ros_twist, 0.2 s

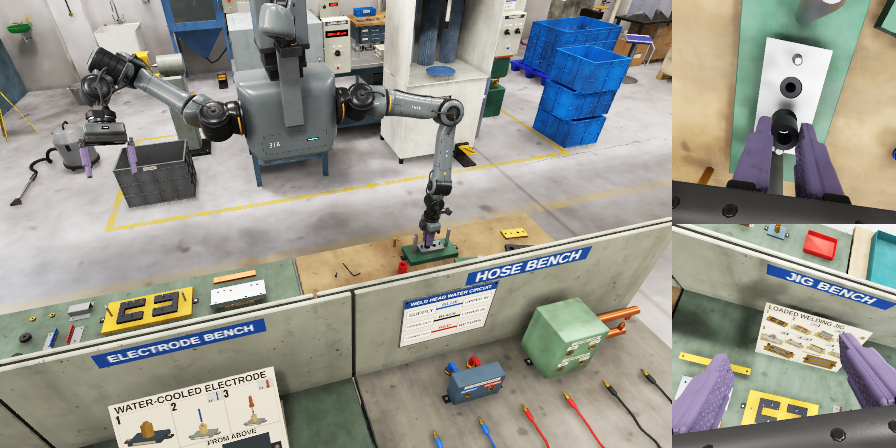R 301 -521 1564, 59 -1 -81, 34 -90 26, 94. L 163 531 931, 0 0 -100, 100 -3 0, 23. Base. Camera 1315 -181 2072, -76 19 -62, 27 96 -3

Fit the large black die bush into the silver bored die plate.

right_twist: {linear: {x: 0.000, y: 0.000, z: 0.000}, angular: {x: 0.00, y: 0.00, z: 0.00}}
right_gripper: {position: 0.094}
left_twist: {linear: {x: 0.001, y: -0.003, z: -0.020}, angular: {x: 0.00, y: 0.00, z: 0.00}}
left_gripper: {position: 0.000}
cmd_vel: {linear: {x: 0.000, y: 0.000}, angular: {z: 0.00}}
